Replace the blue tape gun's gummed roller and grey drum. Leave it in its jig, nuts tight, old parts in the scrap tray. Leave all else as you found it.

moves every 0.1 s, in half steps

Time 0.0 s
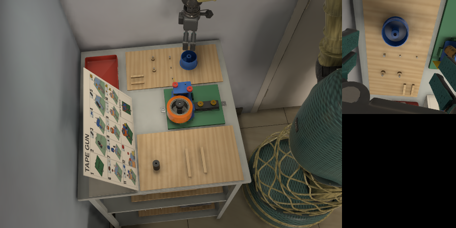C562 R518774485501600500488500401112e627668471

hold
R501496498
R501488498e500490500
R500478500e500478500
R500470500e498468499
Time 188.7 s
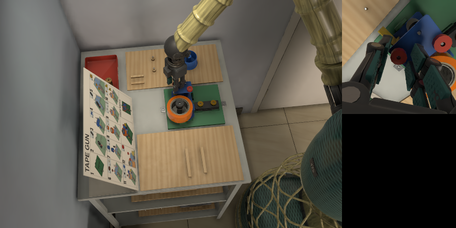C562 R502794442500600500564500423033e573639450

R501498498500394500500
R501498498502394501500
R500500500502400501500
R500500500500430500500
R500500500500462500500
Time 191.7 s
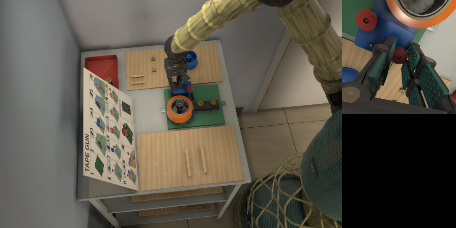C562 R502794442499600500401499487021e560635409

R503502499501608498500
R503504499501608498500
R502504501499610497500
R502504501499604497500
R502504501501574498500
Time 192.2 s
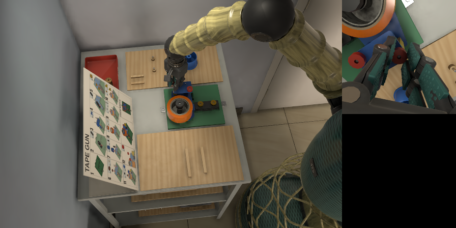C562 R502794442499600499429500570021e552641388

R503504499501540498512
R502504501501516498500
R502502501
hold
R501498498500492500500
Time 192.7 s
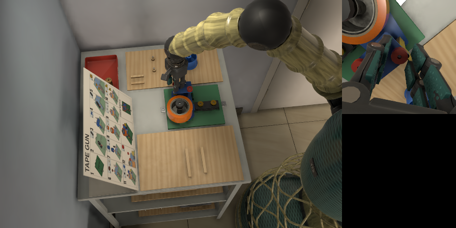C562 R502794442500600500442500582033e551643383

R500498500500456500500
R500500500500416500500
R500500500500396500500
R500498500502392501500
R501498498502392501500
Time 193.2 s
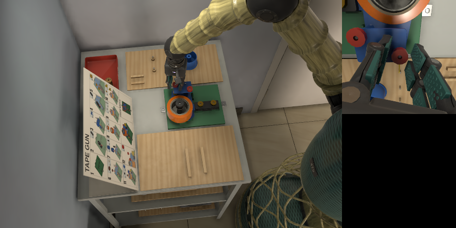C562 R502794442500600500401500511033e556638399

R501498498500394500500
R500498500500394500500
R500498500500392500500
R500500500500394500500
R499498497502394501500
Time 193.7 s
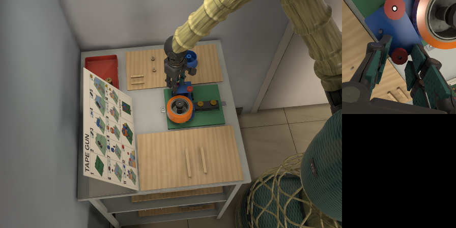C562 R502794442500600500440500420033e563635420

R501500498502392501500
R500500500500394500500e527506583
R500498500500394500500
R502500501500394500500
R501500498500394500500
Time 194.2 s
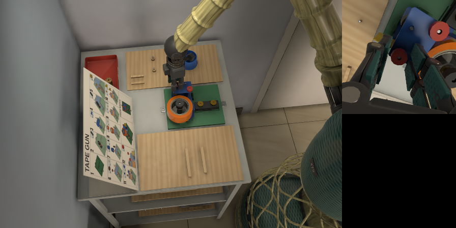C562 R502794442500600500537500407033e570637441

R501498498502394501500
R500498500502394501500
R500500500500394500500
R500500500500392500500e530542592
R500500500500400500500
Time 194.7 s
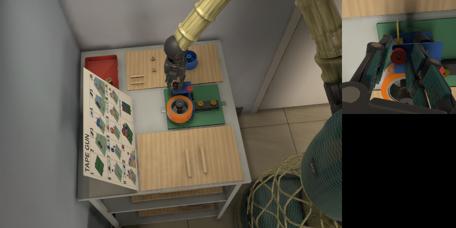C562 R502794443500600500598500482033e578644463

R501498498500428500500
R501498498500462500500
R501500496500486500500
hold
hold
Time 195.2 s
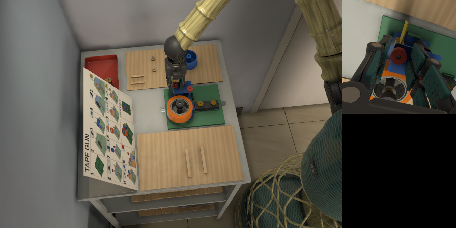C562 R502794442500600500600500509033e580649471

R500498500500500500479
hold
hold
hold
hold
hold
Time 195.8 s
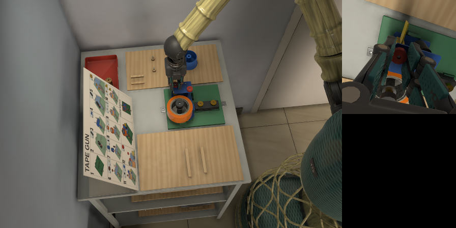C562 R502794442500600500600500509021e580649471

R502500501500544500500
R502500501500588500500
R502500501501604498500
R502500501501606498500e473464417
R502500501501606498500
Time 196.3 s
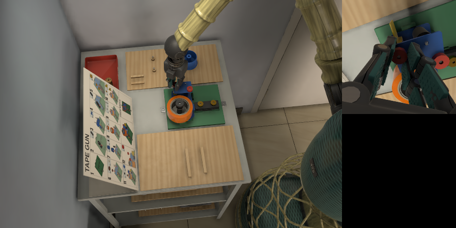C562 R502794442499600499581500441021e576641456

R502500501501606498500
R501502498501604498500
R502502501501604498500
R502502501499606497500
R502502501499604497500e473492430
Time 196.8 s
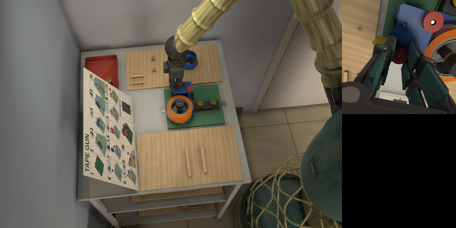C562 R502794442499600500495500400021e568635434

R502502501499604497500
R502502501499606497500
R502502501499604497500
R503502499501606498500
R502502501501606498500
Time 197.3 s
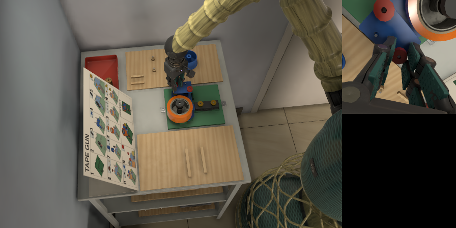C562 R502794442499600499419499441021e562635415

R502502501499604497500
R502502501499604497500
R502502501501604498500
R503502499501604498500e473524419
R503504499501604498500
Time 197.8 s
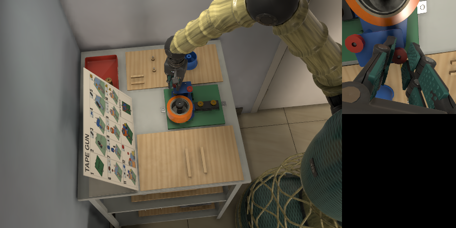C562 R502794442499600500410499543021e555638395

R502504501499606497500
R502504501499608497500
R503504499501608498500
R503504499501604498500
R503504499501576498500
